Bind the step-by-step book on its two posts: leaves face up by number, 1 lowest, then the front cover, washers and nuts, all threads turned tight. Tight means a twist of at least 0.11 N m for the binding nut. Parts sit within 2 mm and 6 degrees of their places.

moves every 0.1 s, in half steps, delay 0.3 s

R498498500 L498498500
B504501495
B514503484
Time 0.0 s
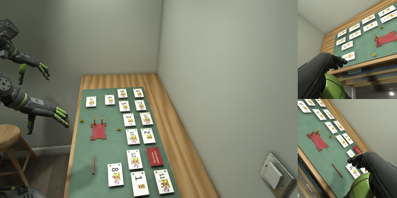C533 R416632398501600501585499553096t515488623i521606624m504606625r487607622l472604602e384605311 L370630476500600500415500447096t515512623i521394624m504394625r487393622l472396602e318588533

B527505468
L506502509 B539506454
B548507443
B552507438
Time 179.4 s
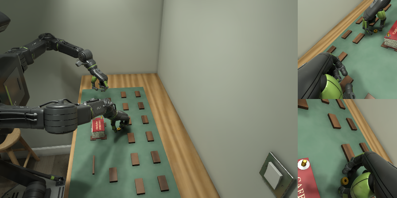C533 R471688465500600500563500578022t515529625i524565625m506566625r490540566l478539560e437608379 L434670523494598480404499528008t518470607i518436608m507457574r490460566l479461559e348616576

Rt500505500i500495500m500496500
Rt500505500i500495500m500496500
Rt500505500i500495500m500496500
Rt500500499i500501500m500495500
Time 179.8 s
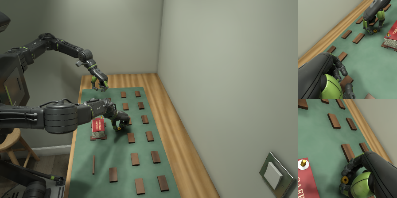C533 R472688465500600500563500578014t515533625i524561625m506562625r490540566l478539560e437608379 L434670523494598480404499528008t518470607i518436608m507457574r490460566l479461559e348616576

Rt500506498i499497499m500499499r500500499l501500499
Rt501512496i499495498m500497498r500500497l501500497
Rt501513496i499494498
Rt501511497r500500497l501500497
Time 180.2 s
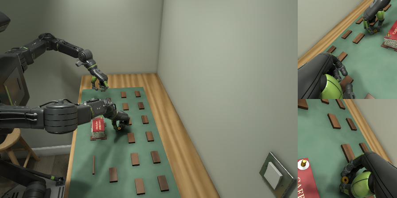C533 R472688465500600500563500578011t515534625i524560626m506559626r490540566l479539560e437608379 L434670523494598480404499528008t518470607i518436608m507457574r490460566l479461559e348616576

Rm499496498r500500497l501500497
R498494498
R498488498t502510497r500500497l500500498
R500480498r500500497l500500498
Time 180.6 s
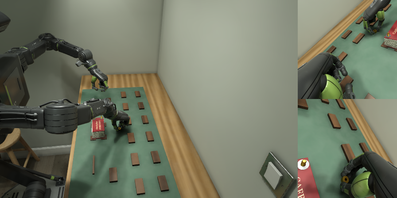C533 R472688465500600500563500578009t515536624i524559625m506560625r491540562l479539556e437608379 L434670523494598480404499528008t518470607i518436608m507457574r490460566l479461559e348616576

R499472496
R486464501r499501497l500501498
R463456510
R440452517e493462508
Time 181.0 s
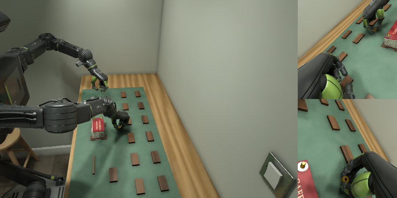C533 R471683465500600500563500578009t515536624i524560625m506560625r491540559l479539553e437606378 L434670523494598480404499528008t518470607i518436608m507457574r490460566l479461559e348616576

R427452522t502511497i498493498m500496499r500501499l500501499
R422456526t502511496
R429464522t502513496i498492498m500495498r500502499l500501499
R446478516500500500500t502514495i498491497m500494497
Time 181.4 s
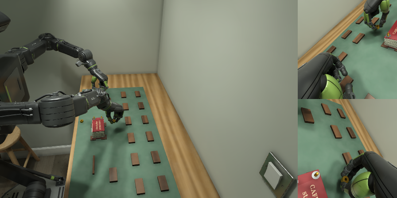C533 R460674469500600501563499578009t515536624i524560625m506560625r490541557l479540552e436599378 L434670523494598480404499528008t518470607i518436608m507457574r490460566l479461559e348616576

R467498509t502513496l500501500
R482508504
hold
hold
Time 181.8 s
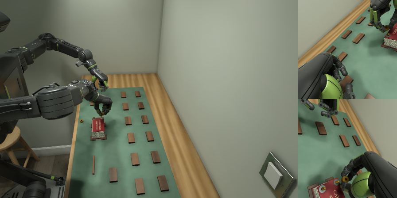C533 R448670473501600501563499577008t515536624i524560626m506559625r490543556l478542551e435596381 L434670523494598480404499528008t518470607i518436608m507457574r490460566l479461559e348616576

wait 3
R499498496
hold
hold
R500498498
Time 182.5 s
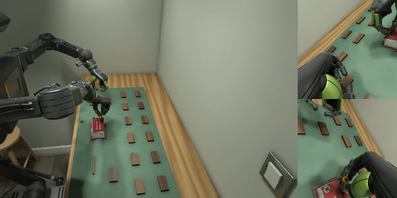C533 R448671473500600501563499577009t515536624i523559626m506559624r490543556l478542551e435596382 L434670523494598480404499528008t518470607i518436608m507457574r490460566l479461559e348616576

Rt501514495m500496498
hold
R497502497
R499504496
R499506496
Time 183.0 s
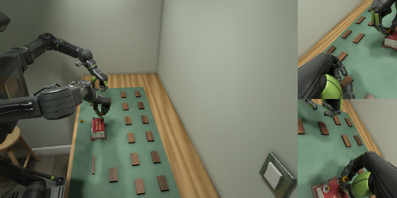C533 R448671473500600501563499577008t515536624i523560626m506560624r490543556l478542551e435596382 L434670523494598480404499528008t518470607i518436608m507457574r490460566l479461559e348616576

R499508496e501500504
hold
hold
hold
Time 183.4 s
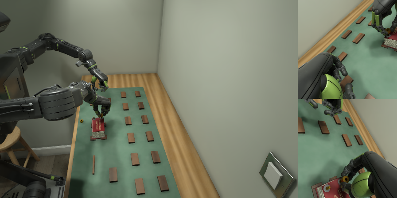C533 R448672473500600501563499577008t514537624i523559626m505560624r490543556l478542551e436597382 L434670523494598480404499528008t518470607i518436608m507457574r490460566l479461559e348616576

R498496498
R498490498
hold
hold
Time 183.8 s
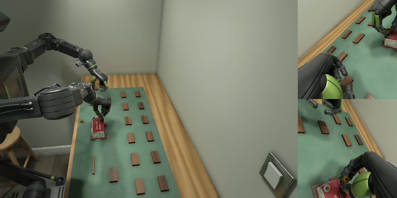C533 R448672473500600501563499577008t514537624i523559626m505560624r490543556l478542551e435596382 L434670523494598480404499528008t518470607i518436608m507457574r490460566l479461559e348616576

R497496497
hold
hold
hold
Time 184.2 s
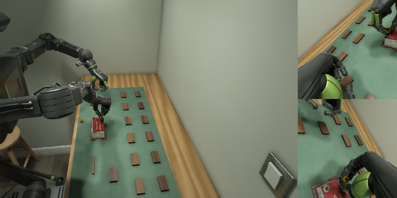C533 R448671473500600500563500577008t514537624i523559626m505560624r490543556l478542551e435596382 L434670523494598480404499528008t518470607i518436608m507457574r490460566l479461559e348616576

R498500498
R498502498t503513496i499491497
R498506498
R498508498
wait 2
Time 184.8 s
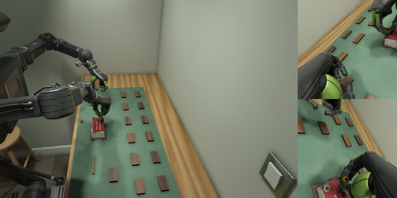C533 R448672473500600500563499577008t514537624i524559626m505560624r490543556l478542551e436597382 L434670523494598480404499528008t518470607i518436608m507457574r490460566l479461559e348616576

hold
R500506498
R499512496500502500500
R497508497500518500500
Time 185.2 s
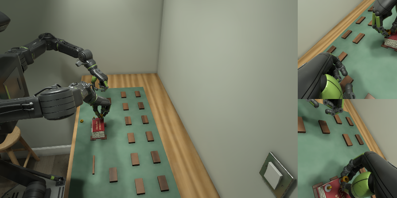C533 R447673473500600500563500577008t514537624i524559626m505560624r490543556l478542551e436597382 L434670523494598480404499528008t518470607i518436608m507457574r490460566l479461559e348616576

R498502498500536500500
R498502498500554498500e502502538
R498502498500568498500
R498500498500580500500e499504570
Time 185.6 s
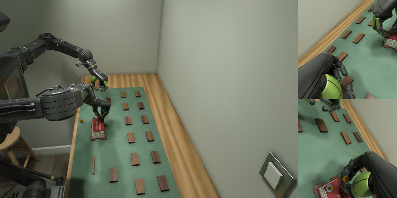C533 R447674473500600501573499568008t514536624i524559625m505560624r490543556l478542551e436599384 L434670523494598480404499528008t518470607i518436608m507457574r490460566l479461559e348616576

R500500498500588500500
R500502498500592500500e491510588
R500502498498594500500
R498500498498594500500t504513496i497491497m501495499e492542574
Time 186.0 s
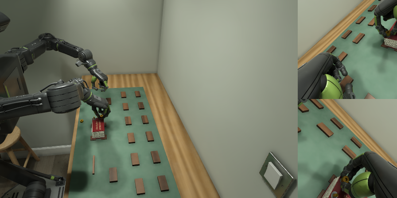C533 R447675473500600501598500517008t514536624i524559625m506560624r490543556l478542551e436600398 L434670524494598480404499528008t518470607i518436608m507457574r490460566l479461559e348616576

R498500498500594500500e495580562
R498500498500592500500e492594557
R498500498498590500500
R498502498498586500500e479518554 Le498500498
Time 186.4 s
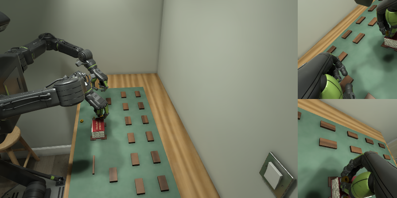C533 R447675474500600501586500449009t514536624i524559626m506560625r490543556l478542551e435609413 L434670524494598480404499528008t518470607i518436608m507457574r490460566l479461559e348616576

R498502498500576500500e478488550
R497500497500560500500e483486534
R497500497500544500500e487494525
R498502498500524500500
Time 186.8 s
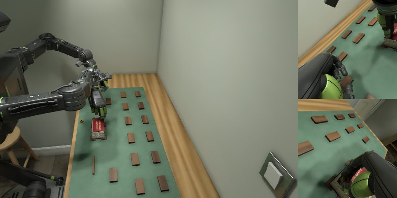C533 R447675474500600500539500408009t515536624i523559626m507559625r490543556l478542551e431615423 L434670524494598480404499528008t518470607i518436608m507457574r490460566l479461559e348616576

hold
R497500497
hold
Rt501511497i499493497m500498499
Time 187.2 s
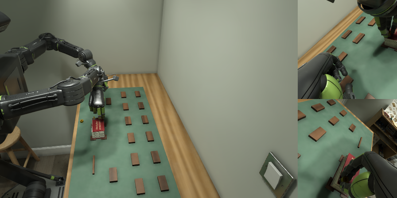C533 R447675474500600500519500402009t516536625i523559626m507559625r490543556l478542551e429614426 L434670523494598480404499528008t518470607i518436608m507457574r490460566l479461559e348616576

Rt500504499i500497499m500499500
Rt500499500i500501500m500501500
Rt500497500i499503500m500503500
Rt500495500i500505500m500505500
Rt500493499i500506499m500507500r500499502l501498502
Rt500495500i500504500m500504501r500498506l500499503
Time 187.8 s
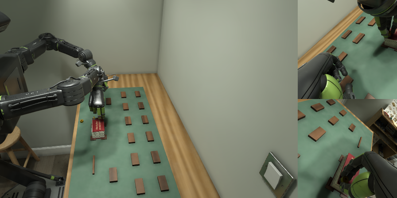C533 R447675473500600500519500402014t515533625i523562626m507561625r490543556l478542551e430614426 L434670523494598480404499528008t518470607i518436608m507457574r490460566l479461559e348616576

Rt500498500i500501500m500501500r500499504l501498506
R500496498500498500500m500499500r500499503l500499503
R499490496500480500500r500500502
R499486496500458500500l500500502
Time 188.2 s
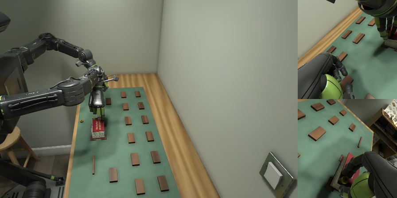C533 R447675474500600500519500402024t515528625i524566625m507566625r490541561l478540554e430615426 L434670523494598480404499528008t518470607i518436608m507457574r490460566l479461559e348616576

R499488496502438500500r500500502e514488470
R499494496500422500500r500500502e519498455
R499498496500408500500r500500502l500500502e522504444
R498498498500398500500r500500502
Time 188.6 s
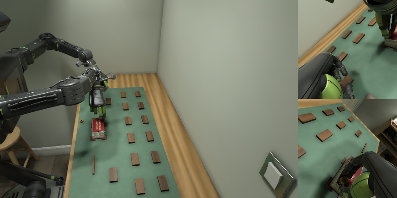C533 R447673473500600500547500412023t515528625i524565625m507565625r490541563l478540557e431612422 L434670524494598480404499528008t518470607i518436608m507457574r490460566l479461559e348616576

R498498498500394500500
R498498498500394500500l501500501e518492416
R497498497500394502500
R497498497500394502500
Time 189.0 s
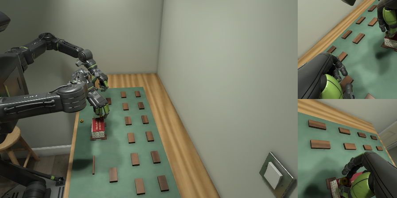C533 R448673473500600500594500467023t515528625i524565625m507565625r490541565l478540559e436610408 L434670523494598480404499528008t518470607i518436608m507457574r490460566l479461559e348615576

R499498496502392500500
R500498498502396500500e497500415
R500498498500406500500
R500498498500416502500
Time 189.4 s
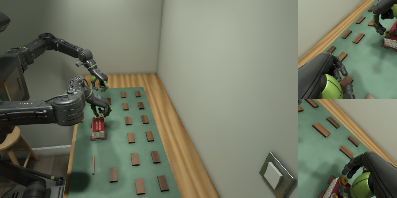C533 R448673473501600500589499546023t515528625i524565625m507565625r490541565l479539560e438610387 L434670523494598480404499528008t518470607i518436608m507457574r490460566l479461559e348616576

R500500498500424502500
R502498498502430500500
R502496498502432500500
R502496498500434500500e501520506
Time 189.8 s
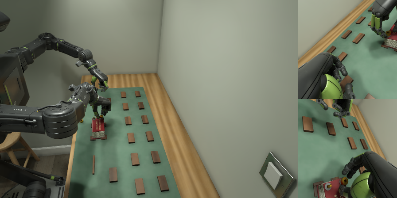C533 R447673473501600500541500591023t515528625i524565625m507565625r490541565l479539560e437610376 L434670523494598480404499528008t518470607i518436608m507457574r490460566l479461559e348616576

R500500498500432500500 Le502502500
R498498498500428500500
R498496498502424500500
R497502497500412500500
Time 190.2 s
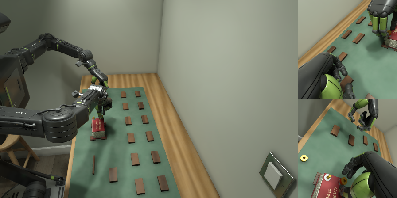C533 R448673473501600500491500600023t515528625i524565625m507565625r490541565l479539560e438614377 L434670523493598480404499528008t518470607i518436608m507457574r490460566l479461559e348617576

R500498498500398500500e503524589
R498498498500392500500
R498498498500392500500
R498498498500392498500e480494621
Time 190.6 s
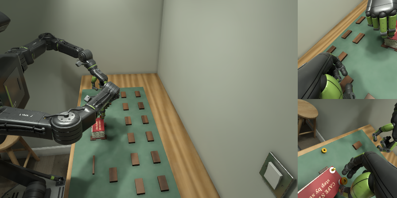C533 R448673473500600501431499573023t515528625i524565625m507565625r490541565l479539560e439622389 L434670523494598480404499528008t518470607i518436608m507457574r490460566l479461559e348616576

R500498498500392498500
R499498496500392498500
R499498496500394498500e461472601
R499498496497402497500e462454578 Le500504498
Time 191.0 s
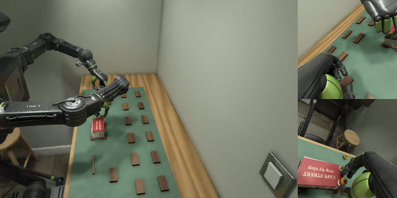C533 R448673473499600502400499500023t515528625i524565625m507565625r490541565l479539560e435622414 L434670524494598480404499528008t518470607i518436608m507457574r490460566l479461559e348616576

R501498496497416497500e467460556
R501502496500432498500
R499504496500450498500
R499504496500472500500
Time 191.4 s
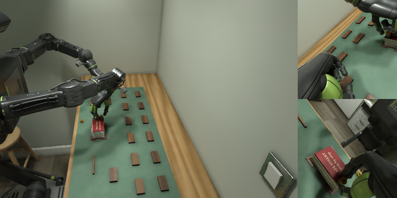C533 R447673473499600501426500433023t515528625i524565625m507565625r490541565l479539560e427615430 L434670524494598480404500528008t518470607i518436608m507457574r490460566l479461559e348615576

hold
hold
hold
R497498497
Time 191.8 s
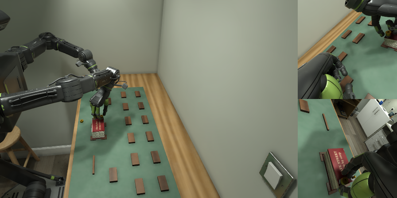C533 R448674473499600501444500417023t515528625i524565625m507565625r490541565l479539560e426614432 L434670523494598480404499528008t518470607i518436608m507457574r490460566l479461559e348615576

Rt500506500i500495500m500495500
hold
Rt500506500i500495500m500495500
Rt500501500i500495500m500495500
Ri500495500m500495500
Ri500497500m499500500
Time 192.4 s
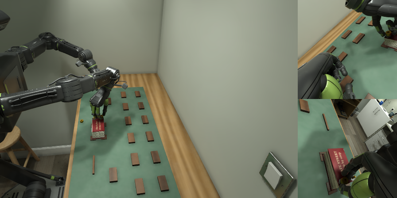C533 R447674473499600501444500417013t515532625i524561625m507560625r490541565l479539560e427614431 L434670523494598480404499528008t518470607i518436608m507457574r490460566l479461559e348615576

Rt500508498i499498499m500498499l500500499
Rt501514496i499497498m500496498r500500497l500500497
R498498498500504498500t501515495i499496498m500494497
R497500497500520498500t501511497m500495498r500500497l501500497
R497500497500538500500r500500497l501501498
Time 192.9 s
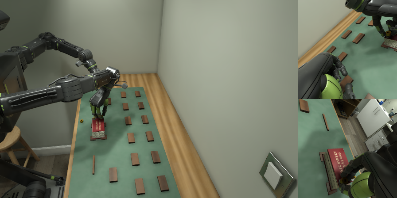C533 R447674473499600501444500417011t515533625i524558626m506559626r490541565l479539559e427614431 L434670523494598480404499528008t518470607i518436608m507457574r490460566l479461559e348615576

R497500497502556500500l501501498
R497500497502570500500t501511497m499495498r500500497l500500498
R497500497500580500500t501512496i499494498m499495497l500500498
R497500497500588500500t501514495m499494497r500501497l500500498
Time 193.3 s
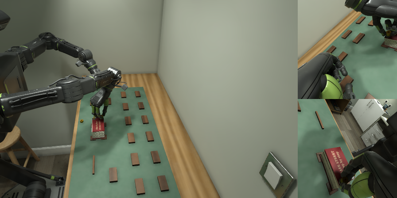C533 R447675473500600500428500431009t515534624i524558625m507558625r490541561l479540556e428616429 L434670523494598480404499528008t518470607i518436608m507457574r490460566l479461559e348615576

R497500497500592500500t502515495l500501498
R497500497502592500500i498494498r500501498l500501498
R497500497502594500500r499501498
R498498498500594500500l500501499e517500400
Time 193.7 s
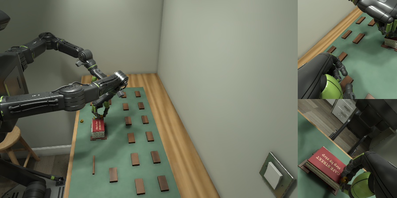C533 R448675473500600500401500487009t515535624i524558625m506558625r490541558l479540553e434619416 L434670523494598480404499528008t518470607i518436608m507457574r490460566l479461559e348615576

R498498498500592500500 Le502502500
R498500498502592500500e507482410
R498500498502592500500t501510497i499495498m500496498r500501500
R498498498502590500500t502511496
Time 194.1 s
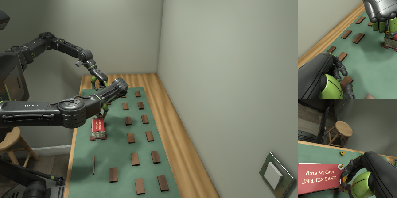C533 R448674473501600500416501555009t515535624i524558625m506558625r490542556l478542551e438619394 L434670523494598480404499528008t518470607i518436608m507457574r490460566l479461559e348614576

R498498498502582502500t502513496i499494498m500495498e494450454
R498500498502574502500t502515496
R498500500500566500500t502514496e490422500
R498498500500558500500
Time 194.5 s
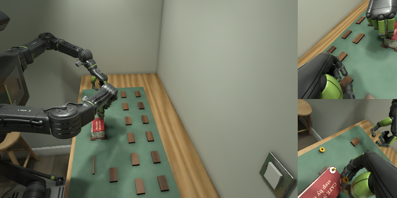C533 R448675473501600500470500595009t515534624i524558625m506558625r490543556l478542551e438611379 L434670523494598480404500528008t518470607i518436608m507457574r490460566l479461559e348615576

R498498500500550500500m500494498
R496500501500548502500e492464520
R494502501500552502500e504516501
R494502501500562500500e514560491
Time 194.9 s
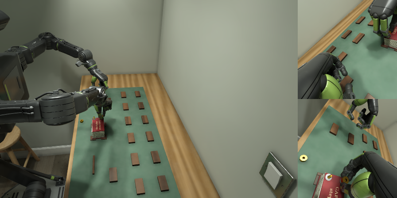C533 R448674473501600501516499599009t515535624i524558625m506558625r490543556l478542551e435594381 L434670523494598480404499528008t518470607i518436608m507457574r490460566l479461559e348615576

R494500501500572500500e515568505
R495500503500582500500
R495500503500590500500t505514496m500493497
R494500501500592500500e502510575
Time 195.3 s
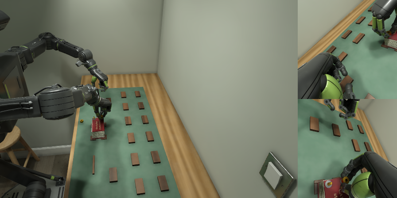C533 R447675473500600501556499583008t513535624i524557625m506559625r490543556l478542551e437602381 L435670523494598480404499528008t518470607i518436608m507457574r490460566l479461559e348615576

R496500501500594500500
R496500501498594500500e493510590
R496500501498594500500
R496500501498594500500i498493498
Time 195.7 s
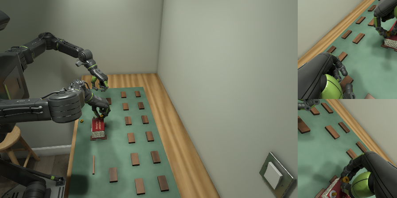C533 R447675474500600502595499531008t514536624i524558625m506559625r490543556l478542551e438605395 L434670523494598480404499528008t518470607i518436608m507457574r490460566l479461559e348615576

R496500501500594502500e488562568
R498500498500596502500
R497500497498594502500
R498500498498590502500e478514558
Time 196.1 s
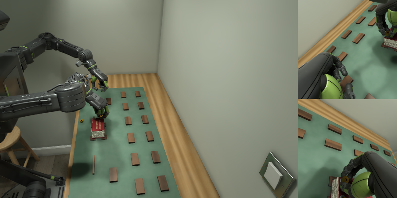C533 R447675474501600502588500453008t515536624i524559626m506559625r490543556l478542551e435612411 L434670523494598480404499528008t518470607i518436608m507457574r490460566l479461559e348615576

R498500498498580502500e480490549
R498498498500566502500e482484539 Le500498498
R498500498500550502500t502512496i498491497e486490528
R497500497500528502500
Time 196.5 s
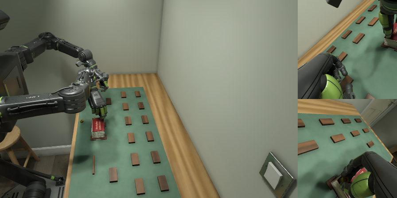C533 R447675474501600501548501412008t516536624i524559626m506559625r490543556l478542551e431616423 L434670523494598480404499528008t518470607i518436608m507457574r490460566l479461559e348615576

hold
hold
hold
Rt501507498i499495499m500496499
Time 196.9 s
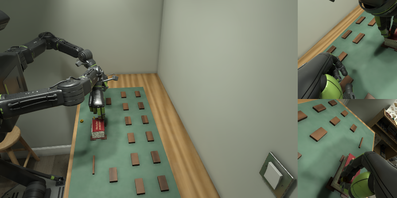C533 R447675474501600501519501402009t516535624i523559626m506558625r490543556l478542551e430614426 L434670523494598480404499528008t518470607i518436608m507457574r490460566l479461559e348614576

Rt500501500i500499500m500499500
Rt500498500i500502500m500502500
Rt500496500i500504500m500504500
Rt500494500i500506500m500507500r500499502l500499501
Ri500506500m500507500l500498503
R498496498i500503500m500503500r500498506l501498506
Rr500499504l500500504
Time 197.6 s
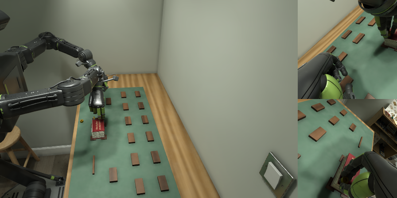C533 R447675474500600501519501402015t515532625i524562626m506562625r490543556l478542551e430614426 L434670523494598480404499528008t518470607i518436608m507457574r490460566l479461559e348614576

R497494497500492500500l500500503
R499490494498472500500r500500502l500500502
R501490494498450500500
R501492494500432500500r500500502e515494468
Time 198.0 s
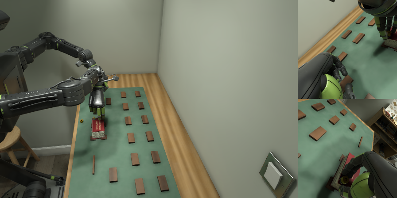C533 R447675474500600501520501402023t515528625i524566626m506566625r490541562l478540556e430614425 L434670523494598480404499528008t518470607i518436608m507457574r490460566l479461559e348614576

R499496496502416500500r500500502l501500501e521508454
R498498498500402500500r500500502e523506438
R498498498500396500500
R498496498500394500500r500500501l500499501
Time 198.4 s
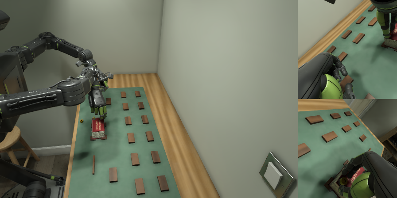C533 R448674473500600500559500419023t515528625i524566626m506566625r490541564l478540558e433613417 L434670524494598480404499528008t518470607i518436608m507457574r490460566l479461559e348614576

R497498497500394500500
R497498497500394500500
R500498498500394502500
R500498498500394502500
